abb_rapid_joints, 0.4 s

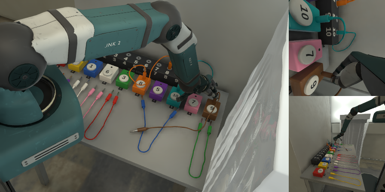R joints -1 92 63 -31 -59, 757 -15 805, 49 -51 -70, 72 69 1, 0, tips 13 39 124, 16 55 126, 7 44 66. Torso joints 832. Base. Camera -12 -411 1653, 46 48 -75, 79 -60 9
MoveAbsJ [-0.5,92.0,63.1,-31.1,-58.7], vmax, fine, tool0;
g_MoveTo 0.0;
Set_thumb [13.0,38.7,123.8];
Set_index [16.1,55.0,125.7];
Set_middle [6.6,44.3,66.2];
Set_torso [831.8];
Set_base [0.0,0.0,0.0];

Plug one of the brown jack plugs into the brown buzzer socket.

MoveAbsJ [-0.5,94.3,60.5,-30.2,-58.7], vmax, fine, tool0;
g_MoveTo 0.1;
Set_thumb [16.0,52.1,119.3];
Set_index [18.3,41.9,120.1];
Set_middle [6.7,44.4,62.6];
